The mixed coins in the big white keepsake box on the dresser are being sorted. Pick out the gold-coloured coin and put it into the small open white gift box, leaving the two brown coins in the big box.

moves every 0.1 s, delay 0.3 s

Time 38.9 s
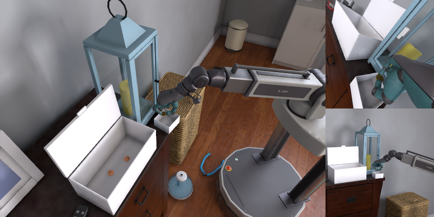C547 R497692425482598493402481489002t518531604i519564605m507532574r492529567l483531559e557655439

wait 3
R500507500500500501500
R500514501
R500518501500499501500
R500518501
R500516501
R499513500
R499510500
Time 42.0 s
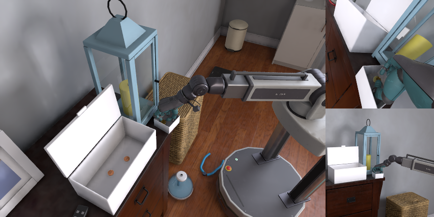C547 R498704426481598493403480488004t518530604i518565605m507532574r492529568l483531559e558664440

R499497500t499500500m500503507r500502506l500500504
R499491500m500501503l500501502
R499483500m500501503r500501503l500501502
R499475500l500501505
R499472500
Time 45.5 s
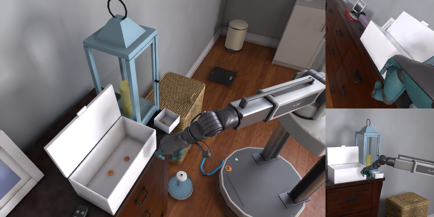C547 R498699368483599499402483491008t517529604i518567605m507536586r492531578l482532570e553659385

R480505476499500496500
R485503484500500497500
R489501494
R490500501
R490500506
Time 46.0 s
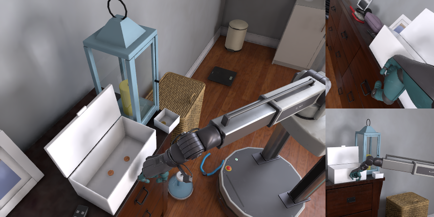C547 R486703349493600500401493491008t517529604i518567605m507536586r492531578l482532570e537659370

R490500507
R489500507
R487500507
R485500508
R484500509
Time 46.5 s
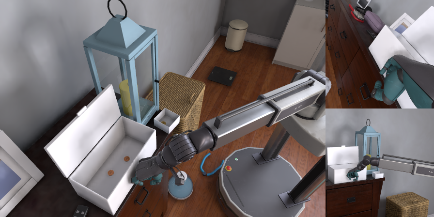C547 R481703350493600500401493491008t517529604i518566605m507536586r492531578l482532570e532659371

R484500509
R485499508
R487499507
R489500506
R492500505l500501501
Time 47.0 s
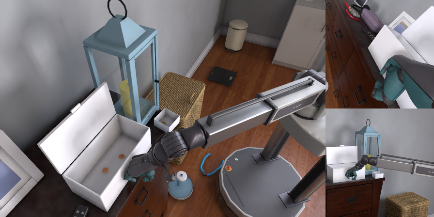C547 R473703354493600500401493491008t517529604i518566605m507536586r492531578l482532570e525659373

R494500504
hold
hold
Rl501500501
R499500501
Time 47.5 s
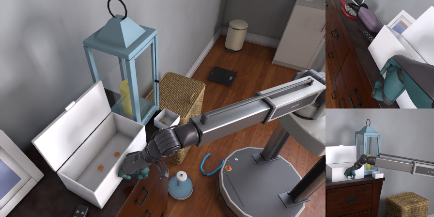C547 R470703356493600500401493491008t517529604i518566605m507536586r492531578l482533571e522659375

R500499501
R506498499
R515495497t500498500i500502500
R525491496t500495500i499505500
R531486496t499492502i499508500l500500499
R533480497t499491502i499510500l500500499
R532475499t498489504i498511504l501500500
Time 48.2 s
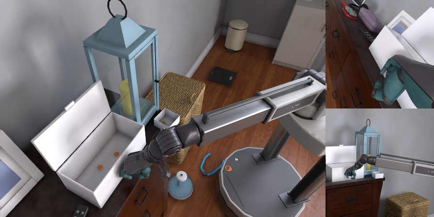C547 R475701354493600499401493491011t517527604i517568605m507536586r492531579l482533571e528657374

R530473502t498491504i498508505l500500501
R526473504t499494503
R520478503
R513483503
R506491502
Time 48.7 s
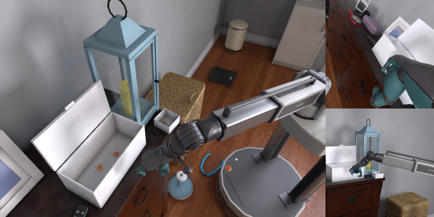C547 R491690354493600499401493491031t515514609i515582609m507536586r492531578l482532571e543647375

hold
hold
hold
hold
hold
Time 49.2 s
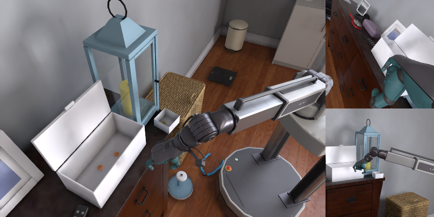C547 R496684355493600499401493491032t515512609i515583610m507536586r492531578l481532571e546643375

R499500502
hold
hold
hold
hold
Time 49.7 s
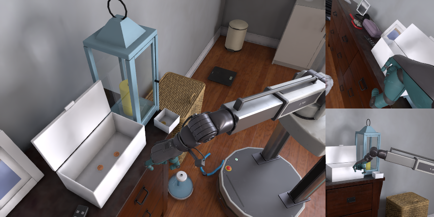C547 R496684355493600500401493491032t515512609i515583610m507536586r492531578l481532571e546643375

hold
hold
hold
hold
hold
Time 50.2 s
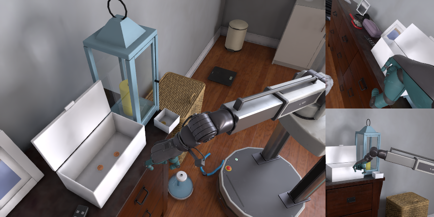C547 R496684355493600500401493491032t515512609i515583610m507536586r492531578l481532571e546643375

done
